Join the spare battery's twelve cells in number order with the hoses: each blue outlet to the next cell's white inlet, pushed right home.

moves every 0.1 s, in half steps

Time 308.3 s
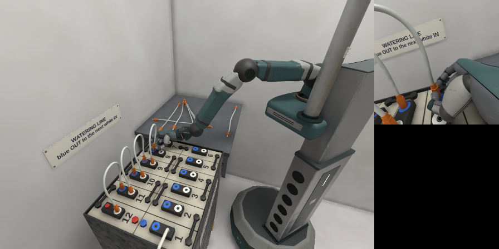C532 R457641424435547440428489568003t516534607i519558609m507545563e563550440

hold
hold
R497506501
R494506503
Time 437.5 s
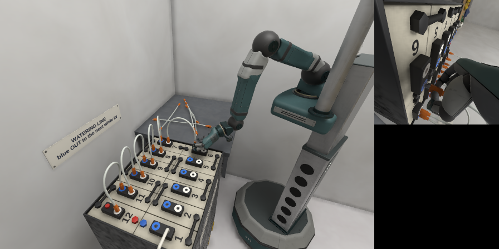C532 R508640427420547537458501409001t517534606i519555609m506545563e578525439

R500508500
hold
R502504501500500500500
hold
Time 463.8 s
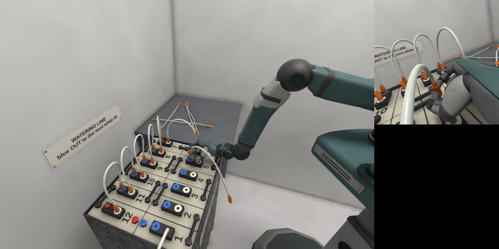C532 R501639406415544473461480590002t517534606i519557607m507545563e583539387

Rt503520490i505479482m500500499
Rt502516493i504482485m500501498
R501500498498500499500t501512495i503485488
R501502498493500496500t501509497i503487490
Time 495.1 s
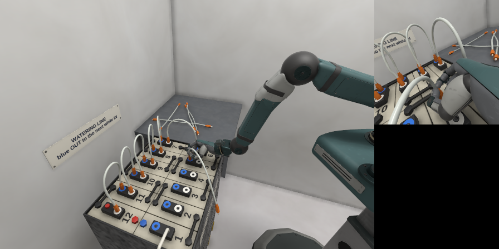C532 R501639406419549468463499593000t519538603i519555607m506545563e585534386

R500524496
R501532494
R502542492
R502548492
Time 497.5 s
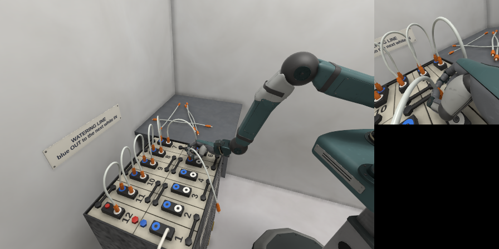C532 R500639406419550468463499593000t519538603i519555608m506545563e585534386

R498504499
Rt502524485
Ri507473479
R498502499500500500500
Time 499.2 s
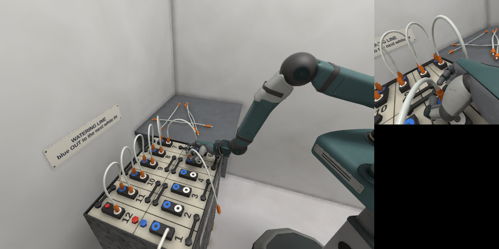C532 R500640406419549468463500593016t517525607i517569608m506543574e585535386

R507492504
R509490505500502500500
R507492504
R505496503
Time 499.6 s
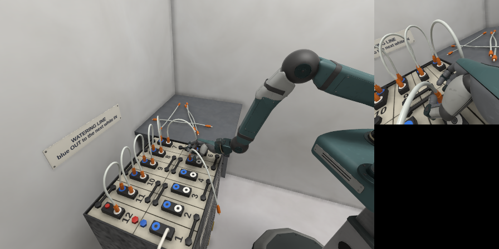C532 R501638407419549468464500593015t517526607i517568608m506543574e585533387

hold
hold
hold
R500500496t500504500i501495500
R502500492500498500500
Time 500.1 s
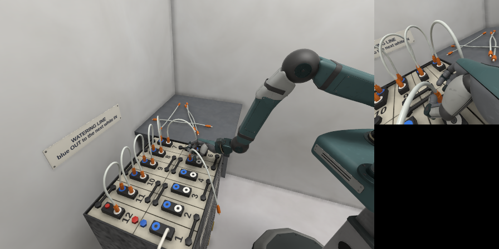C532 R502638406419549468463500593012t517527607i518566608m506543574e585532387

Ri501495500
R502500496t500503500i500495500
Ri500495500
Rt500502500i500495500
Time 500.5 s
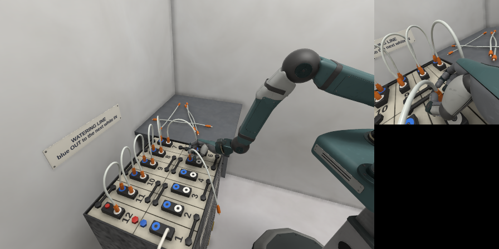C532 R502638406419549468463500593006t517531607i518560608m506543574e585532386

Rt500503500i501495500
Rt500503500i501495500
Rt500504499i500500499
Rt500504499
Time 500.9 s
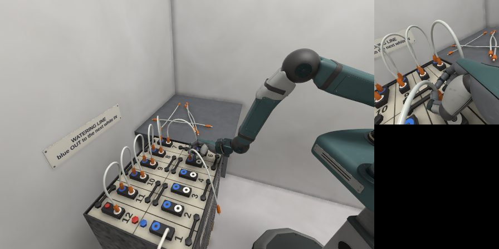C532 R502638406419549468463500593001t517535607i519558608m506543574e585532386

hold
Rt500503500
hold
Rt500502500
Rt500502500
Rt500499500
Rt501505497i501493497m500500498
Rt501510494i502488494m500500497
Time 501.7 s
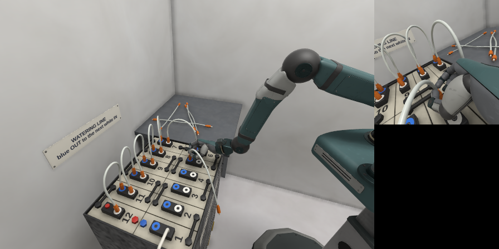C532 R502638406419549468463500593000t518538606i518559608m506543574e585532386

Rt502512493i503487493m500500497
Rm500500497
Rt502513492i502487492m500500497
Rt500511494i497490494m500500497
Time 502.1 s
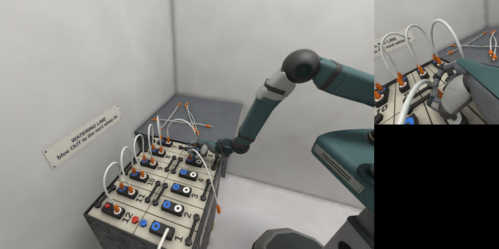C532 R502638406419550468463500593000t520539606i524556607m506544570e585532386

Rt499509495i496491495m500500497
Rt501510495m500500497
Rt501510494i501489494m500500497
Rt502511493m500500497
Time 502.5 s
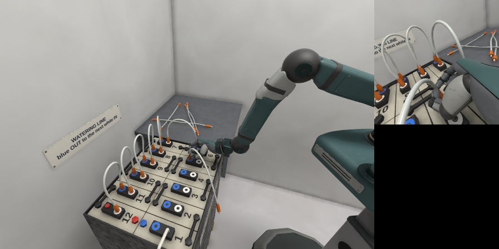C532 R502638406419549468463500593000t517539606i518557608m506544566e585532386

Rt502512493i502488493m500501498
hold
Rm500501499
Rt499510495i494492495
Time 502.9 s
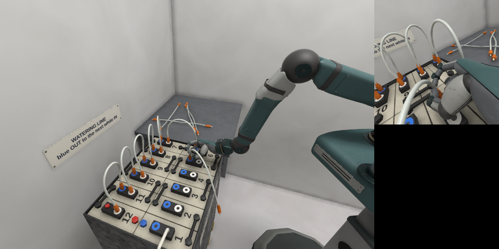C532 R502638406419550468463500593000t520538606i527555608m506545564e585532386

Rt499508497i493495497
Rt498504498i494496498m500500502
R502500501t501505498m500499503
R502500501i500494496
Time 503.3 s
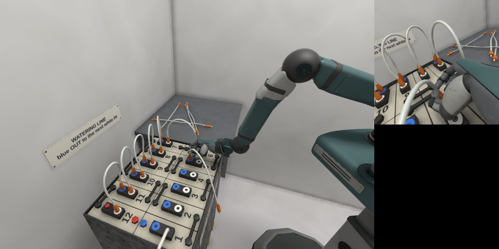C532 R502638406419549468463500593000t517538606i519557608m506544565e585532386

R503500499t501506497i501493496m500499502
Rt502507497m500500502
Rt502507496
Rt502508496i502492495
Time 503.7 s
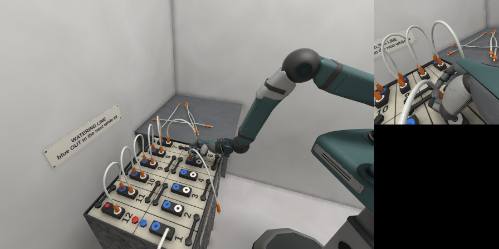C532 R502638406419549468463500593000t517538606i518557608m506544568e585532386

R500500500i502491495
R497500501t502509495
Rt502510495i502490494
hold
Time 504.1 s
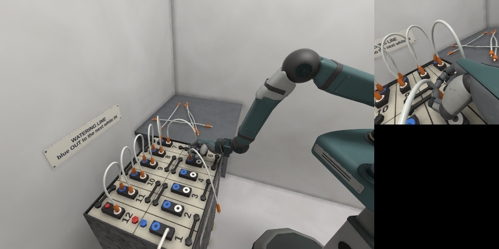C532 R501638405419550468463500593000t518539606i521556608m506544568e585532386

R499502502t502511494i501489493m500500498
R497504501m500500497
R498510499t501512494
R501516498i500488493m500501498
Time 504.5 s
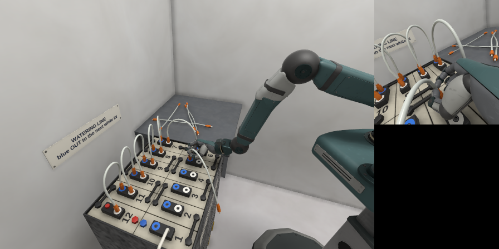C532 R501638406419549468463500593000t518539605i520556608m506544565e585533386

R502522496t502513493
R503528495i500487492
R503530495m500500501
R503534495t501514493i499486492
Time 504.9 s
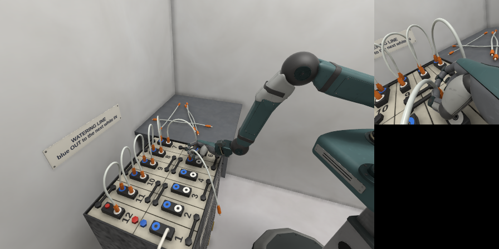C532 R501639405418548468463499593000t518539604i521557607m506545565e585534386

R503536495m500499501
Rt502514493i501485492
Ri503484492
R506532494497500496500t501515493
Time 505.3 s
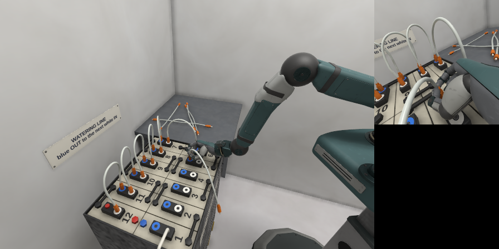C532 R501640405419548468463498593000t518540604i519557606m506544566e584535386

Rt502515493i504483492
R505526496
R501516498t502516492i504482491
R499508497
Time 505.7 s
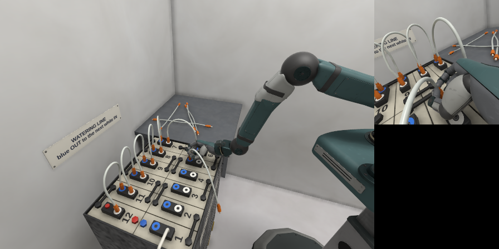C532 R501639405419549468463499593000t518540604i519557607m506544566e585534386

Rt502518491i504481490
R499514497
R500522496t502518489i504481488m500500499
R501530494
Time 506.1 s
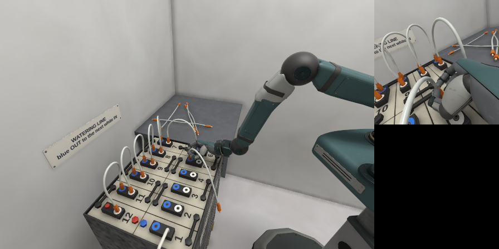C532 R501639405419549468463499593000t518540604i519557607m506544565e585534386

R501538494t502519489i504480488
R502540492
Rt502520489i504479488
hold
